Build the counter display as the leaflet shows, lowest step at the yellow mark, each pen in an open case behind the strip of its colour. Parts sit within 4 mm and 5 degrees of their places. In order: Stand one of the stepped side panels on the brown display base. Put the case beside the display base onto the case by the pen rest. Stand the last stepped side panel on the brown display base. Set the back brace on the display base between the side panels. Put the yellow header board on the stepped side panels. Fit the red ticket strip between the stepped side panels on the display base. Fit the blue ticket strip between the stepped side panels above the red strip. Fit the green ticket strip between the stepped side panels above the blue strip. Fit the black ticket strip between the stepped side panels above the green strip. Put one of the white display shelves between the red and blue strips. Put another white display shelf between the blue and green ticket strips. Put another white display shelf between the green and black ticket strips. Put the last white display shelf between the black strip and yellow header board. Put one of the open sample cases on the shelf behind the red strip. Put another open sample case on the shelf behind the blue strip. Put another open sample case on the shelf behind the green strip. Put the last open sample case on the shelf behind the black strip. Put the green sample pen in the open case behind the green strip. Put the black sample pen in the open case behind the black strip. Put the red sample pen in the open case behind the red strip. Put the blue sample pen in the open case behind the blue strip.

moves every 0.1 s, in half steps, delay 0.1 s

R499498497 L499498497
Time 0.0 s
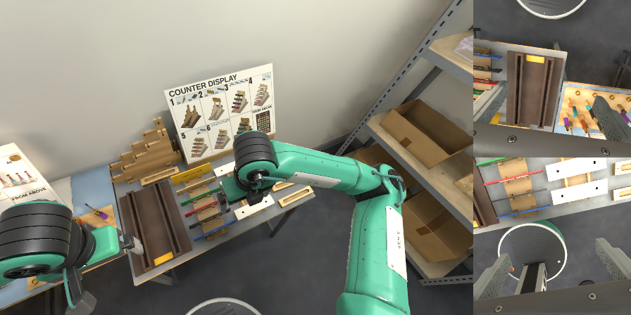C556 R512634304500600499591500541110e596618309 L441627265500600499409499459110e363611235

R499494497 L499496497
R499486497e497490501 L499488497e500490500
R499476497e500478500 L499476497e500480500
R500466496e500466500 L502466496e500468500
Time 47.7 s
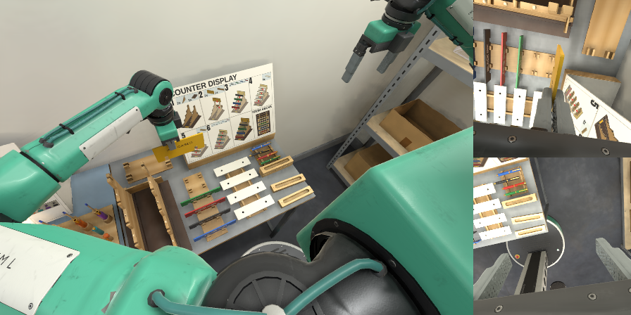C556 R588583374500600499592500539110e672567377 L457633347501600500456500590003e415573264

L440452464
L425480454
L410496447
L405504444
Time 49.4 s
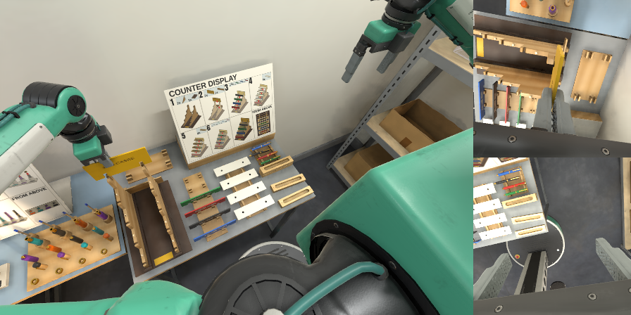C556 R588583374500600499592500539110e672567377 L420629327501600500456501590003e411563234

L503518499
L503522499
L503528499
L501532498
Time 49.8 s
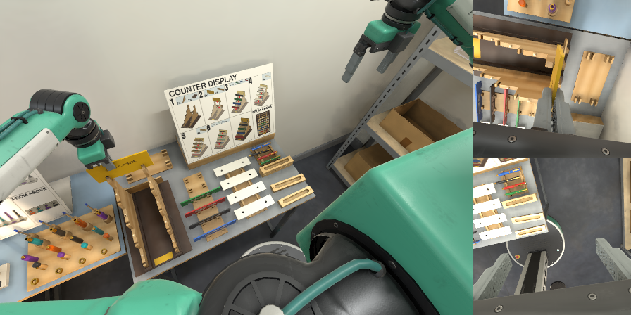C556 R588583374500600499592500539110e672567377 L420634327501600500456501590003e411564235

L501532498
L501526498
L501516498
hold
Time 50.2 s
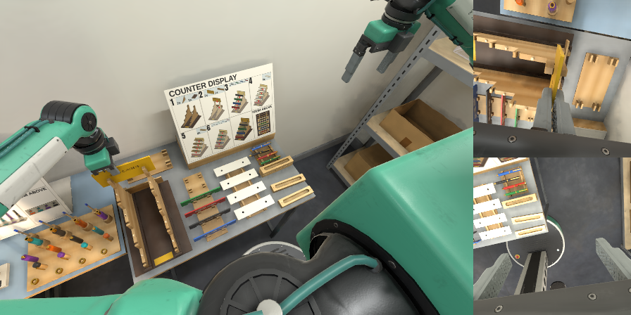C556 R588583374500600499592500539110e672567377 L420641327501600499456501590003e411566236

hold
hold
L501500498501500498515
L503500499501500498511
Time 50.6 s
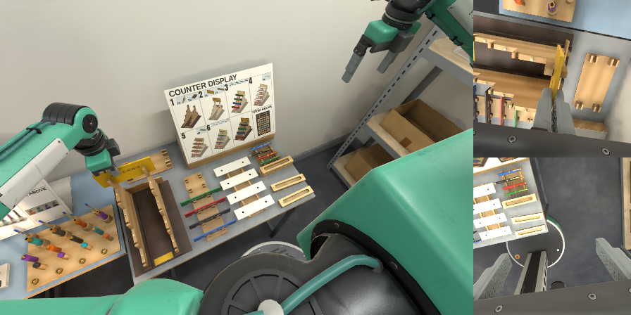C556 R588583374500600499592500539110e672567377 L420641327501600500456501590003e412566236

hold
hold
L501490498
L501464498
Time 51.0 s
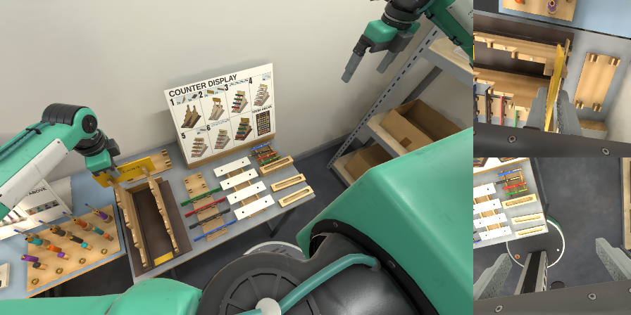C556 R588583374500600499592500539110e672567377 L420642327502600500456501590014e412566236

L504438497
L515434496
L532448494
L558482491
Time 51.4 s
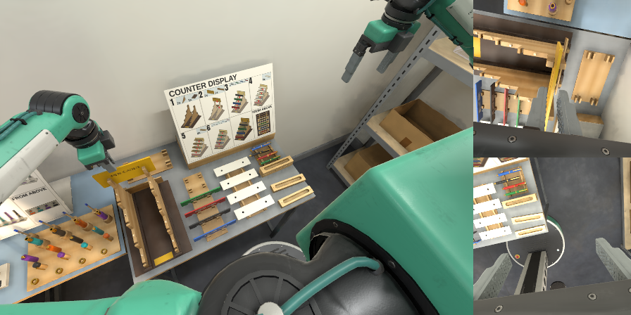C556 R588583374500600499592500539110e672567377 L421632326502600500456501590014e411564234

L582518487
L594546486e500512518
L596558487500498500508
L594562486
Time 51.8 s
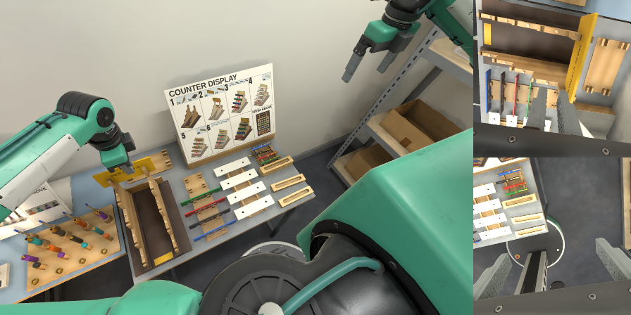C556 R588583374500600499592500539110e672567377 L436634324502600500456501590014e411565235

L593566484
L588568484
L586570484
L583576485
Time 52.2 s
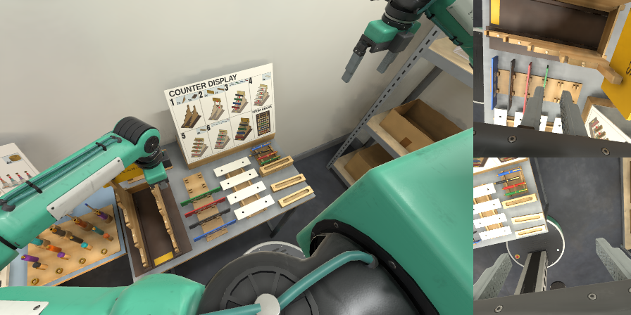C556 R588583374500600499592500539110e672567377 L455648321501600500455501589022e412572241

L576582486
L564590487500500500500
L552594490
L537592494e521548530
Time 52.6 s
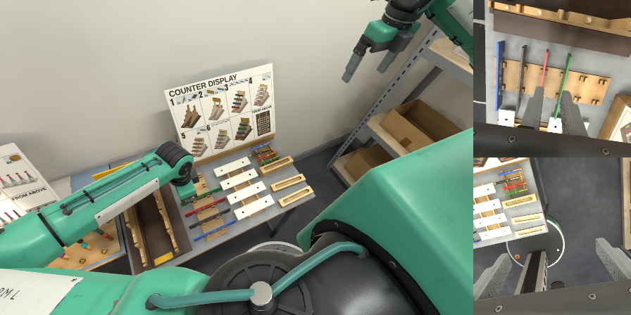C556 R588583374500600499592500539110e672567377 L471666319501600500455501589022e416583249

L522580495
L509548495
L504516497500500500500
L499498497
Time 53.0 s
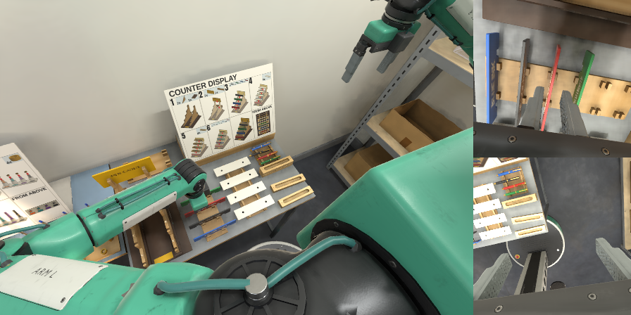C556 R588583374500600499592500539110e672567377 L477682318502600500455501589022e419591253

hold
hold
hold
L498520499
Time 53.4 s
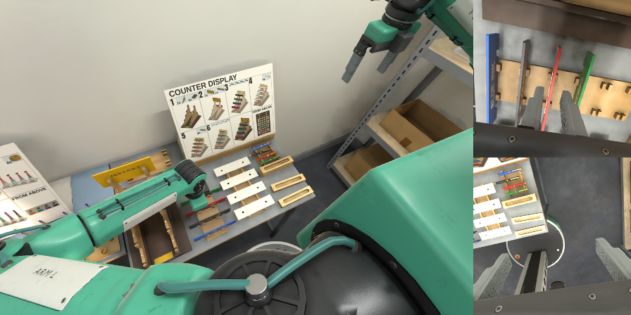C556 R588583374500600499592500539110e672567377 L476682318501600500455501589022e419591253

L498542499501502503500
L501548498
L501540498
L499524497
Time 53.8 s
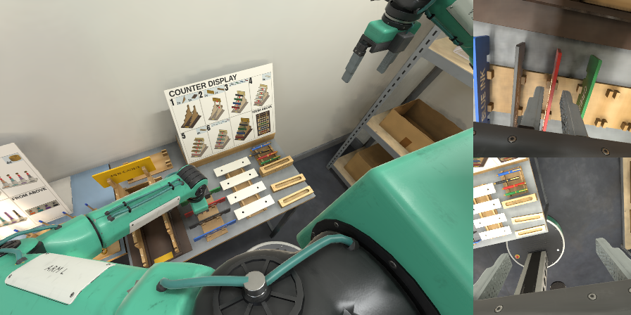C556 R588583374500600499592500539110e672567377 L476690318500600500456501590022e421595254

L501510498
hold
hold
L501498498500500500478
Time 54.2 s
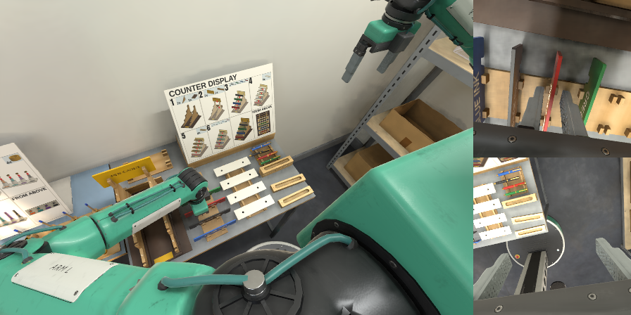C556 R588583374500600499592500539110e672567377 L476693318500600500456500590022e422596254

hold
hold
hold
L501494498
